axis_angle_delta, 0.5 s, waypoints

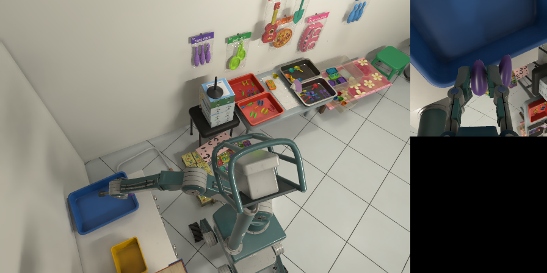R 367 551 894, 25 -3 -97, 94 -21 25, 17. Base. Camera -294 446 2307, 49 -24 -84, -41 -91 2

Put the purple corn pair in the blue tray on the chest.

position: -1.6 5.7 -5.9; rotation: 0.61 -0.25 0.75 0.7; gripper: 1.2
base: 0.0 0.0 0.0
